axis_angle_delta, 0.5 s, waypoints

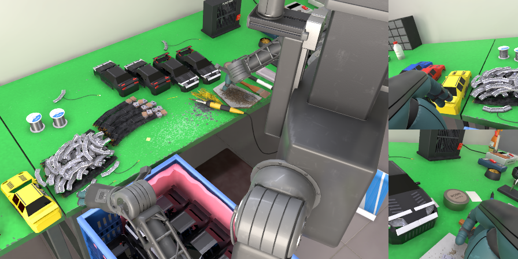R 462 -648 23, 34 -1 -94, 5 -100 3, 20, tips 16 23 107, 17 72 107, 7 44 71, -10 41 63. L 490 162 175, 21 -34 -92, -96 -25 -13, 96, tips 15 12 123, 21 -106 124, 4 -106 125, -13 -107 122. Base. Camera 1 641 1078, 31 -65 -70, -90 -44 2

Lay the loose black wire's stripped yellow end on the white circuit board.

right position: -4.7 -0.3 7.3; rotation: 0.11 -0.88 0.45 10.9; gripper: 2.2; thumb: 0.0 -0.2 -0.1; index: 0.0 0.1 0.0; middle: 0.0 0.0 0.2; ring: 0.0 -0.1 0.2
left position: 0.0 0.0 0.0
base: -0.1 0.0 0.0
